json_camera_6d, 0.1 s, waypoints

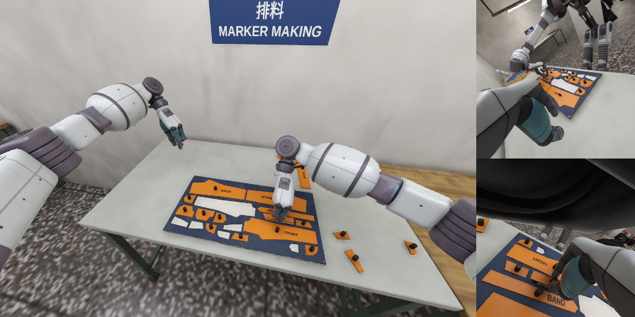R 158 212 616, -3 81 58, -34 54 -77, 1, tips 21 42 154, 24 72 155, 9 56 81. L -285 -68 763, 6 81 59, -80 -32 51, 13, tips 21 -35 154, 23 -81 155, 9 -54 92. Base. Camera 602, 0 -78 -63
{"right": {"position": [0.158, 0.212, 0.616], "rotation": [0.941, 0.218, -0.259, -0.337, 0.539, -0.772], "gripper": 0.001, "thumb": [0.021, 0.042, 0.154], "index": [0.024, 0.072, 0.155], "middle": [0.009, 0.056, 0.081]}, "left": {"position": [-0.285, -0.068, 0.763], "rotation": [-0.600, 0.500, -0.625, -0.798, -0.319, 0.511], "gripper": 0.013, "thumb": [0.021, -0.035, 0.154], "index": [0.023, -0.081, 0.155], "middle": [0.009, -0.054, 0.092]}, "base": [0.000, 0.000, 0.000]}

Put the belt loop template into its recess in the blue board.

{"right": {"position": [0.160, 0.213, 0.617], "rotation": [0.941, 0.216, -0.260, -0.338, 0.554, -0.761], "gripper": 0.000, "thumb": [0.022, 0.048, 0.152], "index": [0.025, 0.065, 0.153], "middle": [0.009, 0.056, 0.081]}, "left": {"position": [-0.286, -0.068, 0.763], "rotation": [-0.604, 0.501, -0.620, -0.795, -0.317, 0.517], "gripper": 0.013, "thumb": [0.021, -0.035, 0.154], "index": [0.023, -0.081, 0.155], "middle": [0.008, -0.054, 0.092]}, "base": [-0.001, -0.001, -0.001]}
